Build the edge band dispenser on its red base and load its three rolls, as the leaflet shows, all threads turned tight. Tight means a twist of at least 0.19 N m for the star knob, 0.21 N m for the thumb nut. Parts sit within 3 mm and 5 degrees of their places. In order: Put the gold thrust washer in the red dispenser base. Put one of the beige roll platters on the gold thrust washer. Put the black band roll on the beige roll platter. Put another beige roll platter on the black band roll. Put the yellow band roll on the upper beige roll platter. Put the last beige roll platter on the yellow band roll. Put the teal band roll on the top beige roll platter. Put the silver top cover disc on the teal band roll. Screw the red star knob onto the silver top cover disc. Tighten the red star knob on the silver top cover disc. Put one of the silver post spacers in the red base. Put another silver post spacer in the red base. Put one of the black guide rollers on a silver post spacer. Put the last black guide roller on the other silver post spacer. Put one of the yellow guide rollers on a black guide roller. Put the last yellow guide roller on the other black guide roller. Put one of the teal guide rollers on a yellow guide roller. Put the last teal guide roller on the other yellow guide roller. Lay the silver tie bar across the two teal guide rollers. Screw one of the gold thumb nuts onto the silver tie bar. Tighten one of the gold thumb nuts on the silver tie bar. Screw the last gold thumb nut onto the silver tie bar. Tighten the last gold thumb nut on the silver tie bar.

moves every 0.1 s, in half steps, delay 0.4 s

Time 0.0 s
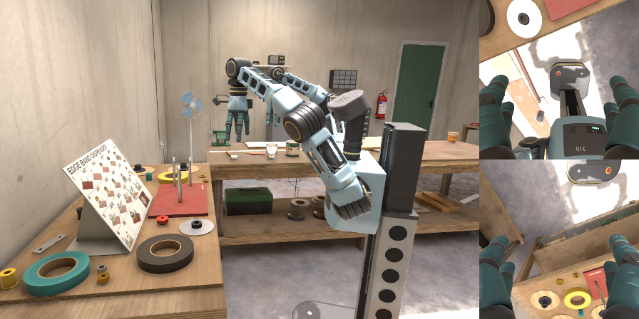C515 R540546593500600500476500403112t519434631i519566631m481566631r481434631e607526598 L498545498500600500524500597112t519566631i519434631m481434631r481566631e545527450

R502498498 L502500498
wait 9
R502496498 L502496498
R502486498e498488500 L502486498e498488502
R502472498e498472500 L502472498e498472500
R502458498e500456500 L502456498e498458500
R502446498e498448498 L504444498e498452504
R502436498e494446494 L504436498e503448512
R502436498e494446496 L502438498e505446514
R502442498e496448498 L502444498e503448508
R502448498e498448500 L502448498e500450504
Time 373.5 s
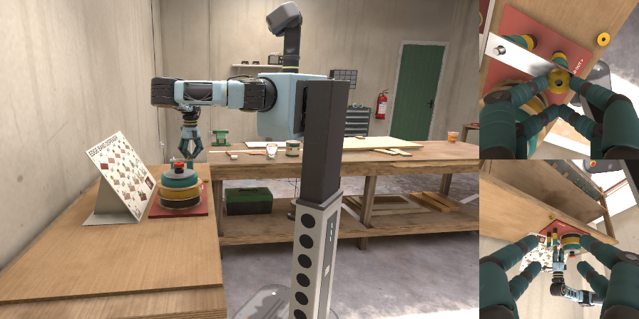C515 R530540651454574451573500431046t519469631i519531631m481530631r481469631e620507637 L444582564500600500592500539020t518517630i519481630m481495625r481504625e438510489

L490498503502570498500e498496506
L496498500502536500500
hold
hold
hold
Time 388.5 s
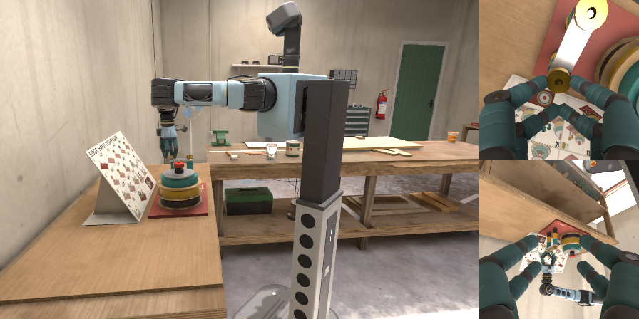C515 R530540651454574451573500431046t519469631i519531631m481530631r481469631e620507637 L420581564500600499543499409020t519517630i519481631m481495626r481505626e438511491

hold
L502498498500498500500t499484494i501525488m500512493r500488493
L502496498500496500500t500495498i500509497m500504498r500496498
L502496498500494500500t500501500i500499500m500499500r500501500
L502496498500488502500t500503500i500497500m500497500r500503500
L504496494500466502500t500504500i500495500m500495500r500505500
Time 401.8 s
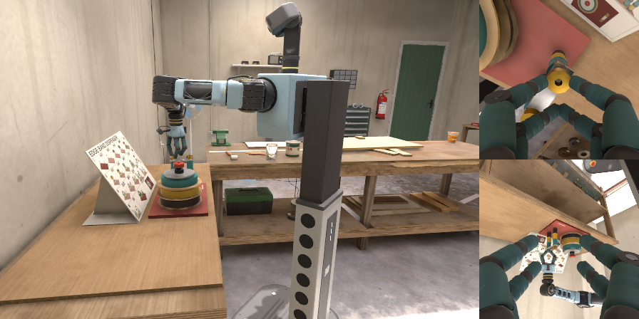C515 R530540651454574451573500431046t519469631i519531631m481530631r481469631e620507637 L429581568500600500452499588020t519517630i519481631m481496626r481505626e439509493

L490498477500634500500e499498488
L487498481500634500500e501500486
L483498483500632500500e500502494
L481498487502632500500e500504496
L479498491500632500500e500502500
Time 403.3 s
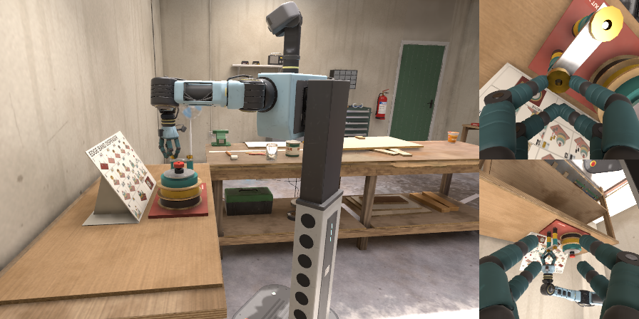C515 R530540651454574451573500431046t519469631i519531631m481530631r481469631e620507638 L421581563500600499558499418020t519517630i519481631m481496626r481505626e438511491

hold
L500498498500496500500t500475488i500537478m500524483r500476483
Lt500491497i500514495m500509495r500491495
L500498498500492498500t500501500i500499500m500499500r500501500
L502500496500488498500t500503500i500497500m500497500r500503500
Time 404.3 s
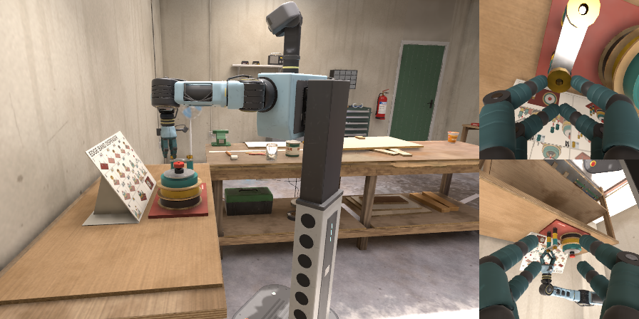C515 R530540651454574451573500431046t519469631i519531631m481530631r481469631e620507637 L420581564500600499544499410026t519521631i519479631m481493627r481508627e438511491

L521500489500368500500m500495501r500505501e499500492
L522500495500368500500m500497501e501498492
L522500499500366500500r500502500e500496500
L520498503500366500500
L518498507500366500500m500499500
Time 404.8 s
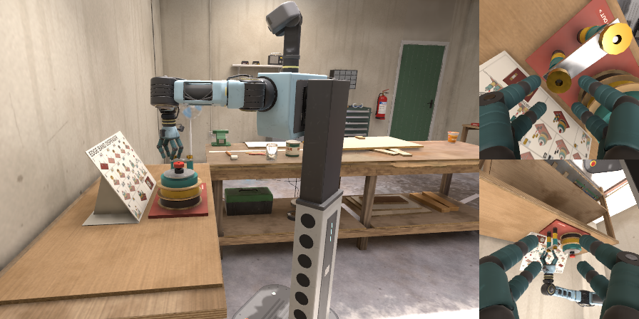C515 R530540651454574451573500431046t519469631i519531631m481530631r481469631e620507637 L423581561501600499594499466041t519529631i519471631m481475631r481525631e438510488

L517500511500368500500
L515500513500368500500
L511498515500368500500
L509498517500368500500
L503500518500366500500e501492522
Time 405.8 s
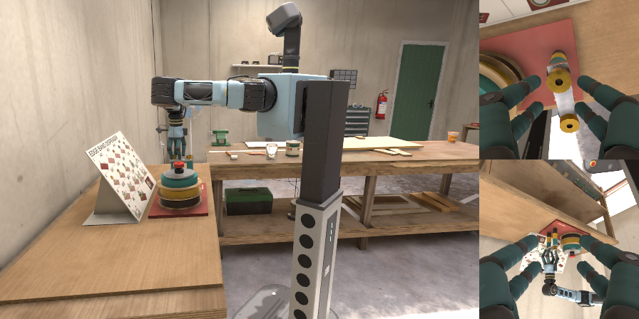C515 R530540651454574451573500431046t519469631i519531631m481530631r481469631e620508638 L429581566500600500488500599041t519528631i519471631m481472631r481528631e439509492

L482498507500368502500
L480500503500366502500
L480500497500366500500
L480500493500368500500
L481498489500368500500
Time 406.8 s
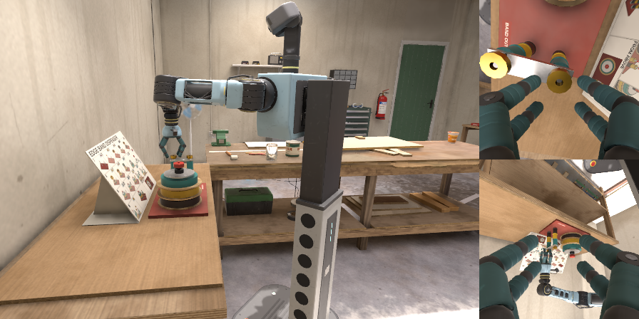C515 R530540651454574451573500431046t519469631i519531631m481530631r481469631e620508637 L422581570500600500417499444041t519528631i519471631m481472631r481528631e439509497

hold
hold
hold
L502498498500502500500t500494500i500506500m500506500r500494500
L502498498500506500500t500488500i500512500m500512500r500488500
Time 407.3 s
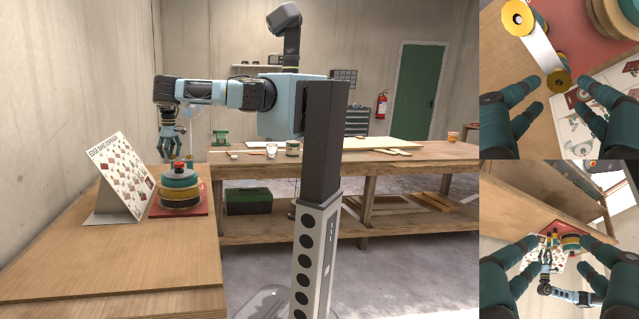C515 R530540651454574451573500431046t519469631i519531631m481530631r481469631e620508638 L420581567500600499462499408041t519528631i519471631m481472631r481528631e439509495

L502498500500508500500t500488500i500512500m500512500r500488500
L502500500500512500500t500497500i500506499m500506499r500495499
L504500502500532500500t500488495i500520492m500519492r500481492
L506500506502560500500t500476487i500536479m500533480r500467480
L511500509502592500500t500469482i500544469m500538471r500462472
L515498511500614500500m500528478r500472479e503498510
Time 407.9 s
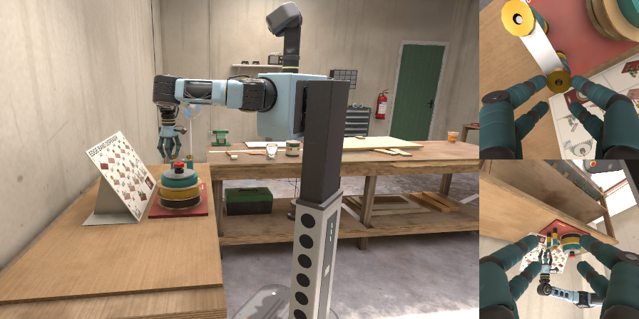C515 R530540651454574451573500431046t519469631i519531631m481530631r481469631e620508637 L420581568500600499459499409024t519520632i519479632m481482631r481518631e439509496

Re498500502 L519498509500626500500t500469483i500545469m500529478r500471478e503496514
L520498507500630500500
L522498501500632500500i500545468
L524498496500634500500
L524498492500634500500
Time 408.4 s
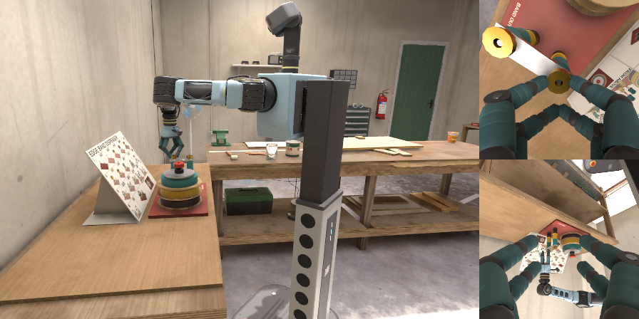C515 R530540651454574451573500431046t519469631i519531631m481530631r481469631e620508637 L422582570500600500415500447020t519517630i519481631m481495625r481505625e439509497

L521498489500632500500
L519498485502632500500
L515498481502632500500
L513498477500632500500e499498484
L508498475500632500500e499496486
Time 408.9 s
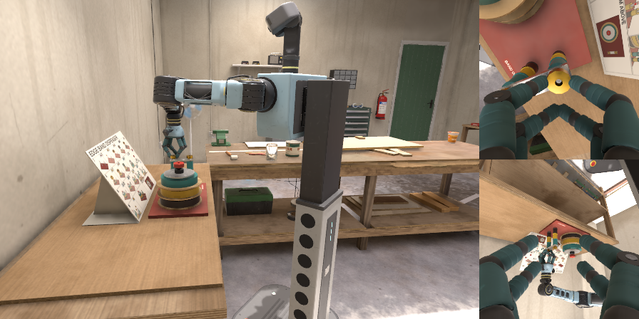C515 R530540651454574451573500431046t519469631i519531631m481530631r481469631e620507637 L427582570500600500411500545020t519517630i519481631m481495626r481505626e439509496

L502498476500634500500e499498484
L498498476500634500500e499502484
L494498476502632500500e501500482
L491498479502632500500
L487498481500632500500
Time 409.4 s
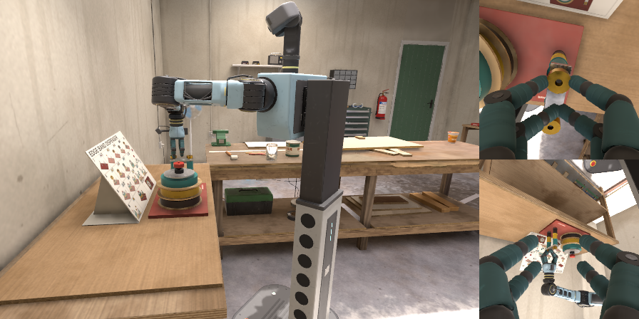C515 R530540651454574451573500431046t519469631i519531631m481530631r481469631e620507637 L429582566500600500491500600020t519517630i519481631m481495626r481505626e439509491

L483498483500634500500
L481498487500634500500
L479498491500634500500
L480498495500632500500e500496504
L478498501502632500500
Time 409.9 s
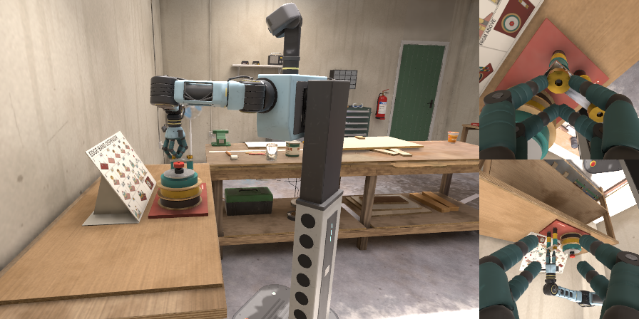C515 R530540651454574451573500431046t519469631i519531631m481530631r481469631e620508638 L427582562500600500580500560020t519517630i519481631m481495626r481505626e439510488

L480498505502632500500
L483498509500632500500
L485498511500622500500
L489498511500604500500
L494498506500568500500
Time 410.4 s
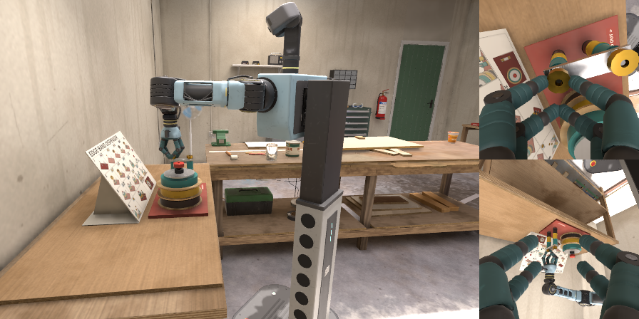C515 R530540651454574451573500431046t519469631i519531631m481530631r481469631e620507637 L423582561500600500593500463020t519517630i519481631m481495626r481505626e438510488

hold
hold
L500498498
hold
Lt499477489i501537478m500523484r500477484
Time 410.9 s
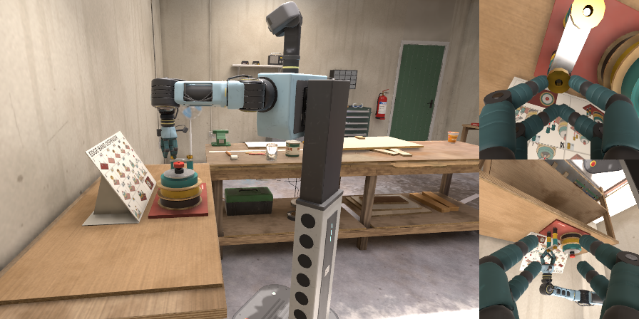C515 R530540651454574451573500431046t519469631i519531631m481530631r481469631e620507637 L420582564500600499540499409020t519517630i519481631m481495626r481505626e438511491

L500498498500498500500t500492497i500514495m500508496r500492496
L500498498500496500500t500501500i500499500m500499500r500501500
L500498496500494498500t500503500i500497500m500497500r500503500
L502498496500488498500t500504500i500495500m500496500r500504500
L503498492500466500500t500509500i500491500m500485503r500515503
L507500490500440500500t500509501i500493500m500483504r500517504
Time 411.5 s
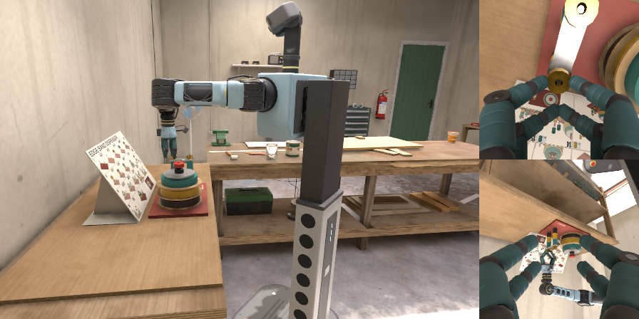C515 R530540651454574451573500431046t519469631i519531631m481530631r481469631e620507637 L420582564500600499539500408022t519519630i519481631m481494626r481506626e438511491

L511500485500410500500t500504501i500496500m500485504r500515504e499494488
Re498496500 L517500485500388500500m500490502r500510502e499492488
L519498487500374500500
L521498491500368500500r500503501
L522500495500366500500
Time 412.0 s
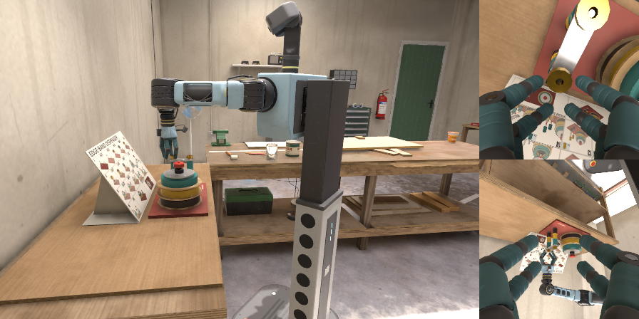C515 R530540651454574451573500431046t519469631i519531631m481530631r481469631e620507637 L421582563500600499561499421040t519529631i519472631m481480629r481520629e438511490

L522500499500366500500
Re498502500 L520500503500368500500e500496502
L518498505500368500500e500492506
L517498509500368500500
L515498513500366500500
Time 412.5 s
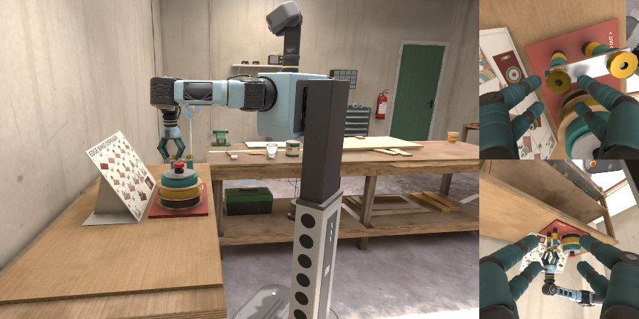C515 R530540651454574451573500431046t519469631i519531631m481530631r481469631e620507637 L425582561501600500600499506040t519528631i519472631m481473631r481528631e438510487

L511500517500366500500
L507500518500366500500
L503500518500368500500
L499498518500368500500
L495498516500368500500e501496522
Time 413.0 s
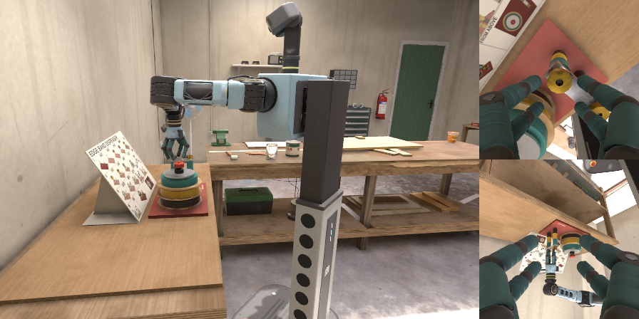C515 R530540651454574451573500431046t519469631i519531631m481530631r481469631e620507637 L429582564500600500547500588040t519528631i519472631m481473631r481528631e438509490

L491498515500366500500e502492524
L487498513500366502500
L485500511500368502500
L482500507500368500500
L480500503500368500500
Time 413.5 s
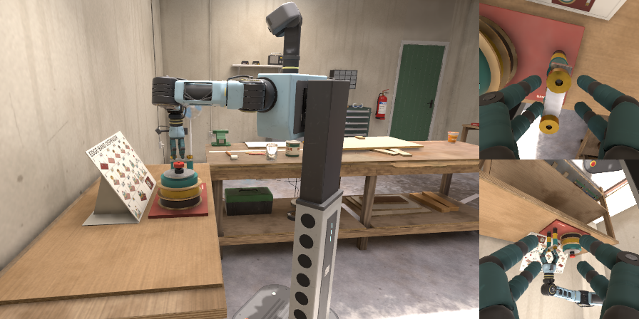C515 R530540651454574451573500431046t519469631i519531631m481530631r481469631e620507637 L429582568500600500450500586040t519528631i519472631m481473631r481528631e439509494

L480500497500366500500
L480498493500366500500
L481498489500368500500
L483498485500370500500e500492500
L487500483500380500500e500490496
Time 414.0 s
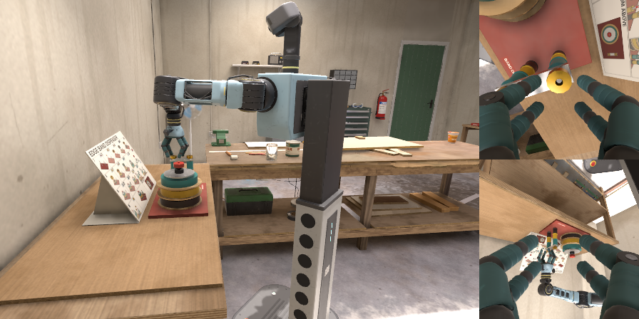C515 R530540651454574451573500431046t519469631i519531631m481530631r481469631e620507637 L425582571500600500400500502040t519528631i519472631m481473631r481528631e439509497

L489500485500396502500e500496494
L495498488500432500500e500502494
L497498492500466500500e500502498
hold
hold
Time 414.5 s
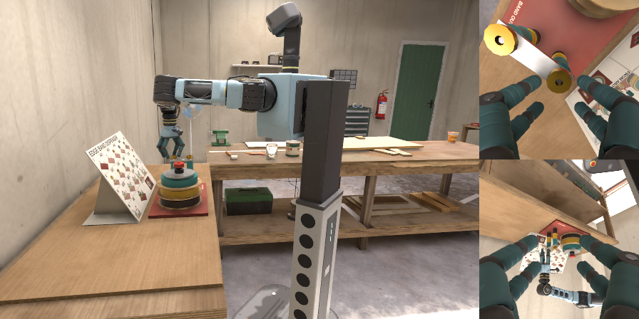C515 R530540651454574451573500431046t519469631i519531631m481530631r481469631e620507637 L421582568500600500443500418040t519528631i519472631m481473631r481528631e439508496

hold
L502500498500504500500t499494500i500506500m500505500r500494500
L502500498500506500500t499488500i500512500m500511500r500488500
L502500498500506500500t500488500i500512500m500511500r500488500
L502498500500512500500t500497499i500504499m500504499r500495498
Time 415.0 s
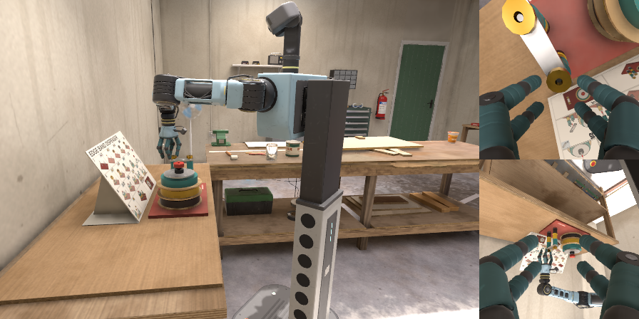C515 R530540651454574451573500431046t519469631i519531631m481530631r481469631e620507637 L420582568500600499462499407040t519528631i519472631m481473631r481528631e439508495

L504498502500534500500t500488495i500519492m500517493r500482492
L506500506500560500500t500476487i500536479m500532481r500467480
L511498509502590500500t500469482i500544470m500538473r500462472
L515498509502612500500t500471483m500528479r500473479
L519498509502624500500t500470483i500544469m500529479r500472479
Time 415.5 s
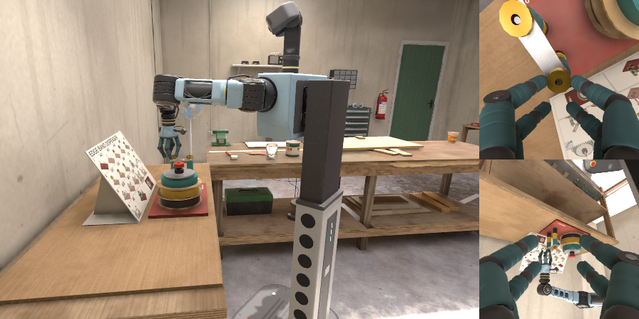C515 R530540651454574451573500431046t519469631i519531631m481530631r481469631e620507637 L420582568500600499454499411023t519519631i519480631m481485629r481514629e439509496

L522496507500630500500t500470484
L524496500500630500500e500496506
L524496496500630500500
L524496492500630500500
L521498489500630500500
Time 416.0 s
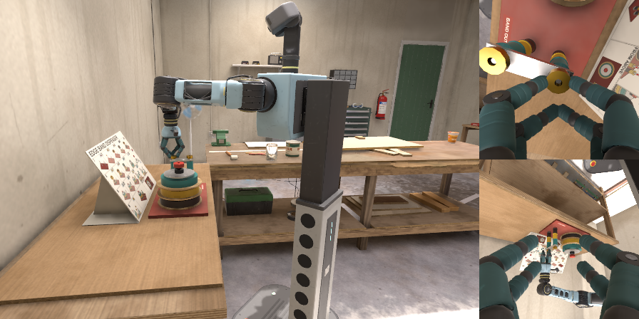C515 R530540651454574451573500431046t519469631i519531631m481530631r481469631e620507637 L423582570500600500403500474020t519517630i519481630m481495625r481504625e439510497

L519498485500630500500
L517496481500630500500
L513496479500632500500
L508496475502630500500e499498482
L504498476502630500500e499498482
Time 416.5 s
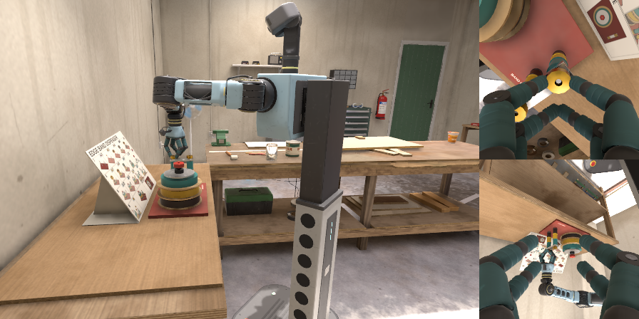C515 R530540651454574451573500431046t519469631i519531631m481530631r481469631e620507637 L428582569500600500426500567020t519517630i519481630m481495626r481504625e439510495

L500498476500630500500e501496480
L494498476500630500500e499500486
Re496506502 L490496477500630500500e497498484
L487496479502630500500
L485498483502632500500
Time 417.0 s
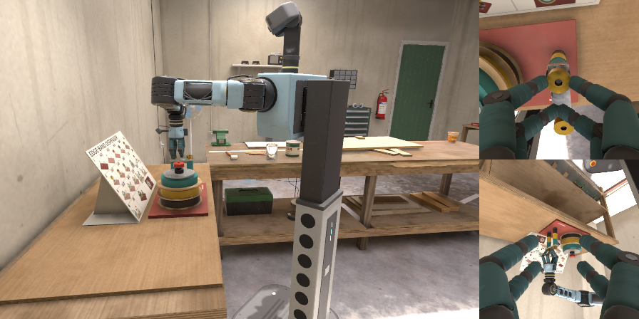C515 R530540651454574451573500431046t519469631i519531631m481530631r481469631e620507637 L429582565500600500517500599020t519517630i519481630m481495626r481504625e438509490

L481498487502632500500
L479496491500630500500
L480496495500620500500
L484498497500604500500
L488498499502570500500
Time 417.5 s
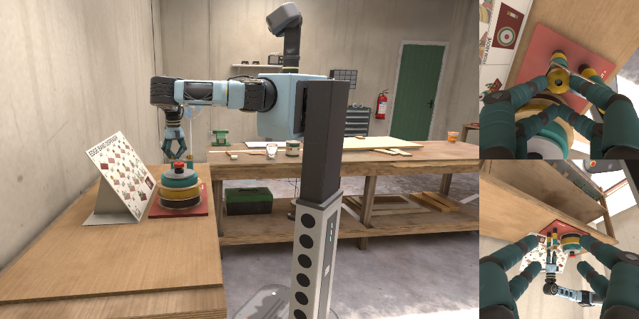C515 R530540651454574451573500431046t519469631i519531631m481530631r481469631e620507637 L427582561501600500592499538020t519517630i519481630m481495626r481504625e438510487

hold
hold
Lt497469483i501545468
Li501545468
L500498502502506500500i501545468
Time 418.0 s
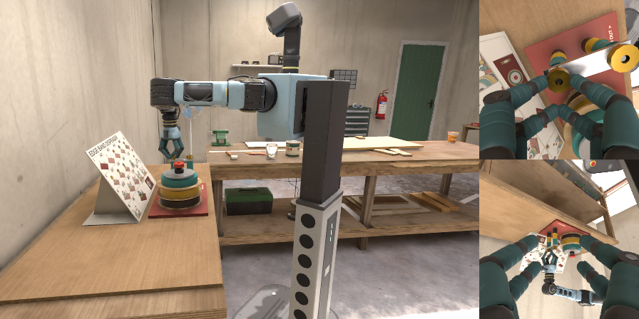C515 R530540651454574451573500431046t519469631i519531631m481530631r481469631e620507638 L423582561501600499596499473021t521518630i519481630m481495626r481504625e438511488

L500498506502524500500i501543469
L497496508500544500500t501470484i501543469e501494512
L497496508500558500500i501543469
L497496510500560500500
L501498512502544500500
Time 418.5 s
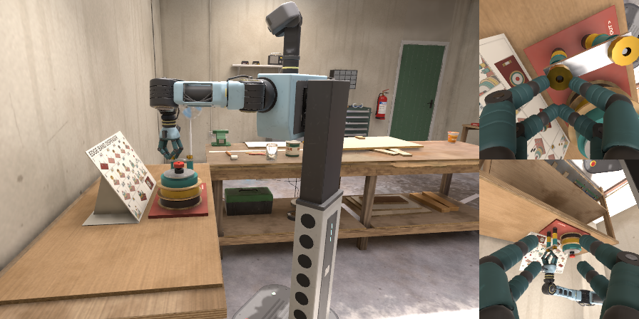C515 R529540650454574451573500431046t519469631i519531631m481530631r481469631e620507638 L423582560501600500595499468018t517517630i519483630m481495626r481504625e438511487

hold
L513496515502510500500i500538472
L519494517
Lt501478487i500533475
L519494515t501483491i500526483m500523485r500478485
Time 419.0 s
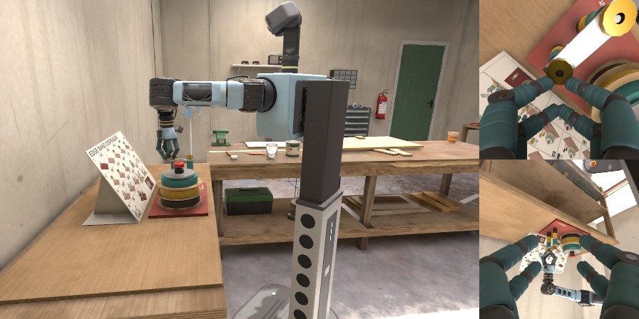C515 R528540649454575452573500431046t519469631i519531631m481530631r481469631e620507638 L419582559500600499578499438004t517510628i519491628m481495626r481504625e438511488

L510494507t500494497i500510495m500508496r500492496
L502494498t500501500i500499500m500499500r500501500
L500494496t500503500i500498500m500497500r500503500
Lt500504500i500496500m500496500r500504500
Lt501515502i500485501m500485503r500516503
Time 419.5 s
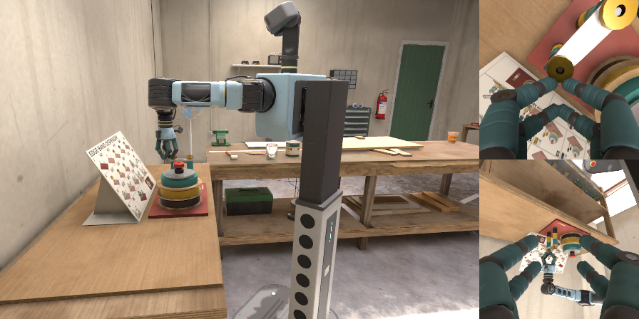C515 R529540650454575452573500431046t519469631i519531631m481530631r481469631e620507637 L419582559500600499577499436004t517511628i519490628m481494626r481505626e438510488

L502498498t501518503i500481502m500483504r500518504
L502484498t501513502m500484504r500517504
L500464496t501504501i500493501m500490502
L483444479r500506501
L459430457500496500500i500501500m500497500
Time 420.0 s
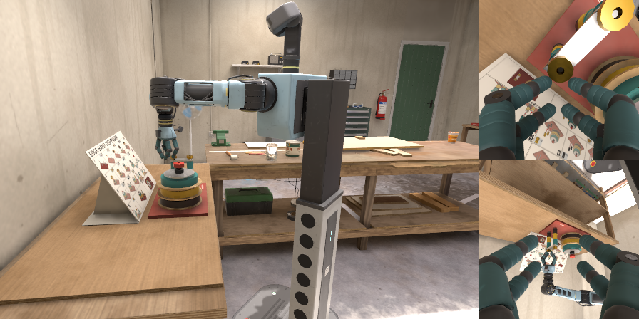C515 R530540651454574451572500431046t519469631i519531631m481530631r481469631e621507637 L419582560500600499577499436032t518525630i519477630m481482629r481518628e439510487

L433428432500484500500
L416432415500468500500
L408436408500452500500
L408438404500440500500
L412436404498434500500e508478473
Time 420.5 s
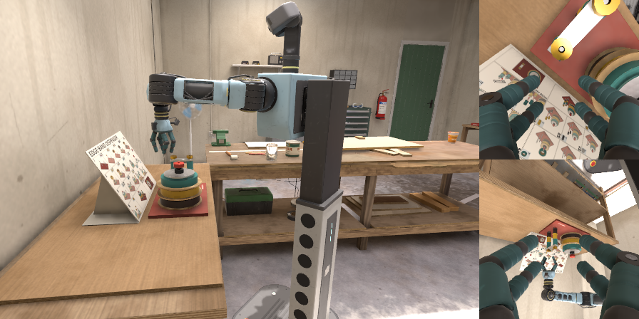C515 R530540651454574451573500431046t519469631i519531631m481530631r481469631e620507637 L413570554500600500579500439043t519529631i519471631m481472631r481528631e439507482

L415436399498430500500
L419436395498432502500
L425442389498438502500
L430456380498452502500
L436474376498466500500
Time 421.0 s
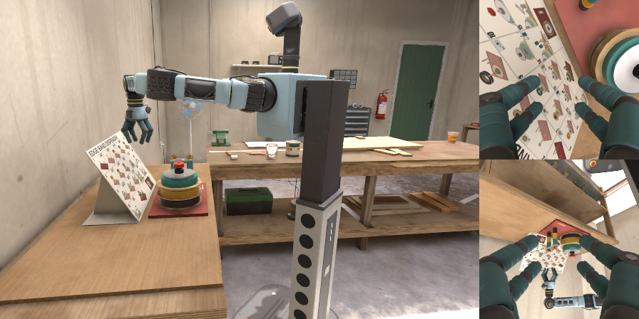C515 R530540651454574451573500431046t519469631i519531631m481530631r481469631e620507637 L393556533501600500598499478042t519529631i519471631m481471631r481528631e441503473

L446492385498482500500
L458504405
L474512438498498502500
L488518465
hold
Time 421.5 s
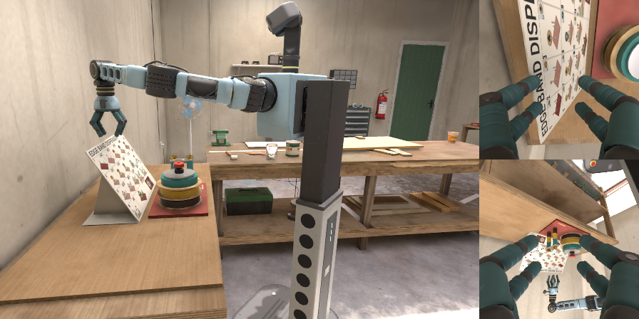C515 R530540650454574451573500431046t519469631i519531631m481530631r481469631e620507637 L377547508501600501599499512042t519529631i519471631m481471631r481528631e442501469

hold
hold
L502500500
hold
hold
